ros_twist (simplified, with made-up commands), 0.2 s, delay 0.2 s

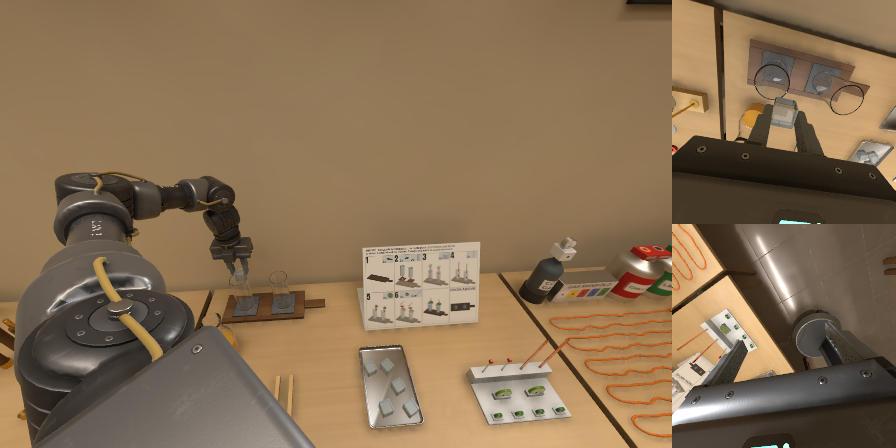R 504 -394 383, 0 0 -100, -86 -50 0, 110. L 338 674 237, 0 -1 -100, 71 -70 1, 31. Base. Head 41 37. Camera 115 58 855, 60 53 -60, 66 -75 0

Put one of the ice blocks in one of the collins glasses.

right_twist: {linear: {x: 0.000, y: 0.000, z: 0.000}, angular: {x: 0.00, y: 0.00, z: 0.00}}
right_gripper: {position: 0.110}
left_twist: {linear: {x: -0.006, y: 0.031, z: -0.032}, angular: {x: 0.00, y: 0.00, z: 0.00}}
left_gripper: {position: 0.025}
cmd_vel: {linear: {x: 0.000, y: 0.000}, angular: {z: 0.00}}
head: {pan: 0.00, tilt: 0.00}
